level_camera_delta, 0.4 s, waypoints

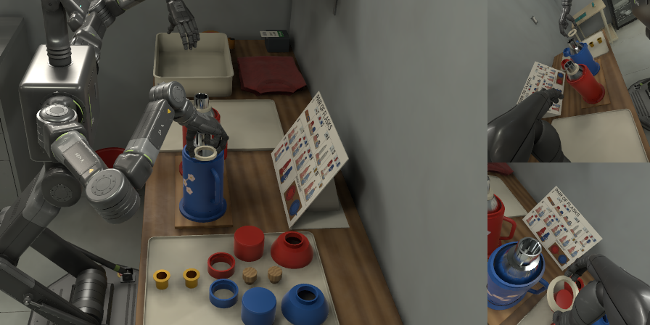R -70 875 1326, 2 100 0, 90 -2 43, 59, tips 15 8 124, 23 82 125, 6 82 125, -10 42 56, -22 42 51. L -200 810 1921, 0 100 0, -51 0 86, 96, tips 15 30 112, 21 -123 113, 4 -123 114, -12 -124 110, -29 -119 90. Base. Camera 1181, 2 57 82, 100 -4 0

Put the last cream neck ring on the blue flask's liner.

R491462587500500500485t501513500i499495500m500495499r500500501l501500500 L500500501t500501500i500500500m500500500r500500500l500499499 B500500500
